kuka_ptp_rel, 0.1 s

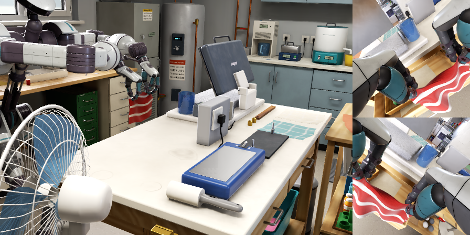R joints 119 -15 -95 109 52 -98 111, 424 384 952, 0 4 -100, 98 21 1, 0, tips 21 45 153, 31 63 155, 6 60 153. L joints 121 122 -97 136 77 -50 18, 409 536 956, 1 -4 -100, -100 -1 -1, 0, tips 20 -42 154, 31 -59 154, 6 -63 154. Torso joints 411. Base. Camera 1736 -1076 1417, -55 78 -28, 81 58 4

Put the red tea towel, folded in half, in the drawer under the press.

R: PTP_REL {A1 -3.32, A2 -0.58, A3 -0.47, A4 -0.64, A5 -2.86, A6 -1.18, A7 -0.73}
L: PTP_REL {A1 -0.14, A2 0.54, A3 -2.47, A4 -0.57, A5 -1.23, A6 1.95, A7 -0.88}
